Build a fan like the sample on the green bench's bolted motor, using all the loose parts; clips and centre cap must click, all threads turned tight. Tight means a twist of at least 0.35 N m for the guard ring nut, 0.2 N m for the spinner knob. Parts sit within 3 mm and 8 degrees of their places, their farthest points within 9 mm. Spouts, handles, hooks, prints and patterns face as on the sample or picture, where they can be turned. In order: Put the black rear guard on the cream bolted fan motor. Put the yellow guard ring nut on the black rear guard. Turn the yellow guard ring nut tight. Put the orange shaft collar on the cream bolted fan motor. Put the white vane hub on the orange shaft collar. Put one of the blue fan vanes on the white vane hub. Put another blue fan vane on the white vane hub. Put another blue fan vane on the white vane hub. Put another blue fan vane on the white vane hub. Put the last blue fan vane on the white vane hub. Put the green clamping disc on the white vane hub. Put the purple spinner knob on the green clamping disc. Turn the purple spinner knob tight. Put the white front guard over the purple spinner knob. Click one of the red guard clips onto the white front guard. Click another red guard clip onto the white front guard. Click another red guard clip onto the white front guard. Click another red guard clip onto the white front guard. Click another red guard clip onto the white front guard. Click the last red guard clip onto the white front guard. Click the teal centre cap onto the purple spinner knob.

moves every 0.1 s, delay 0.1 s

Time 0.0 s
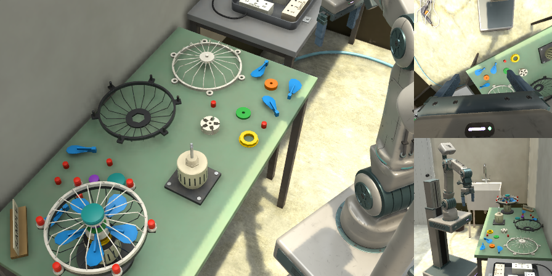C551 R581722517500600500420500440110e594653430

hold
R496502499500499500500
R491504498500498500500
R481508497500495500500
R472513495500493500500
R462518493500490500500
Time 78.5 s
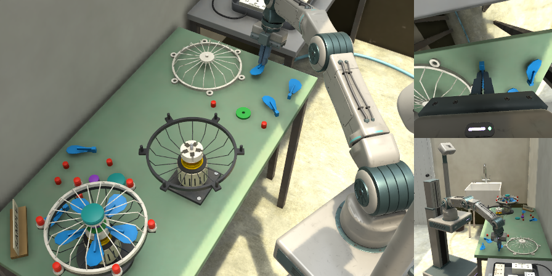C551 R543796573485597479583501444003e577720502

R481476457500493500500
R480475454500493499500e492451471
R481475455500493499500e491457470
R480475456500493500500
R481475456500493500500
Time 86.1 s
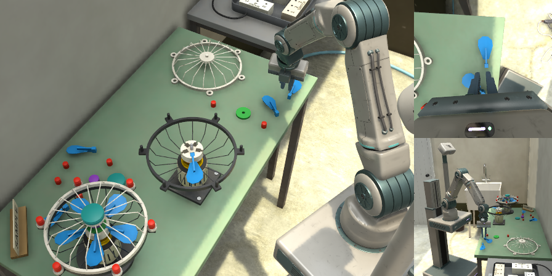C551 R561791540509598520592499462013e577671467

R514518518504503500500
R506514507
R501508501
hold
hold
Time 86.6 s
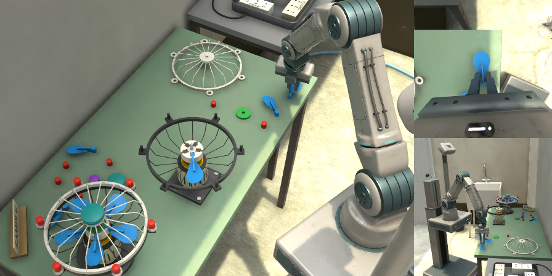C551 R567799546510597524591501459013e576677474

hold
hold
R499503500
R499506500
R499507500
R500506500
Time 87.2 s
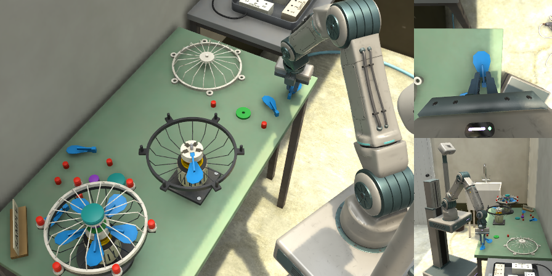C551 R566800546510597524591501459013e576678475

hold
hold
hold
R500500500500500500494
hold
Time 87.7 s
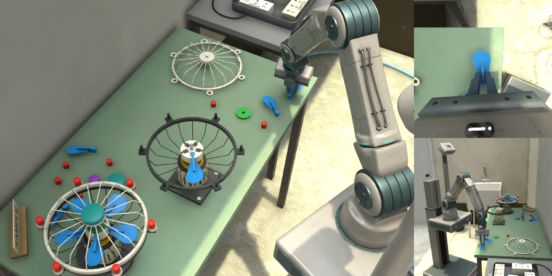C551 R566801546510597524591501459010e575678475

R500500500500500500497
hold
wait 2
R500497499
R500491499
R495484493499502500500
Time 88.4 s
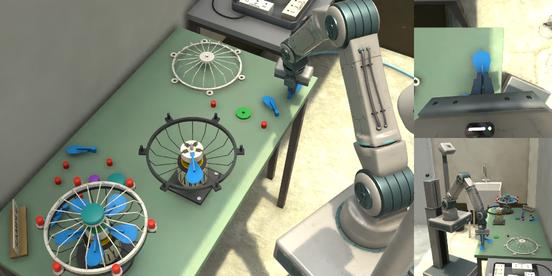C551 R566801546510597524591501459003e576678475

R487478483499507501500
R478474472499512501500
R473473465499515501500
R470474461498517501500
R469474460498518502500
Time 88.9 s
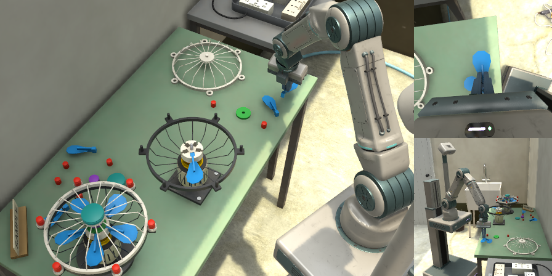C551 R560791538512597522585501448003e573670464

R469474459498517501500
R469474459498517501500
R469475459498518501500
R469474460499518500500
R468474460499517500500
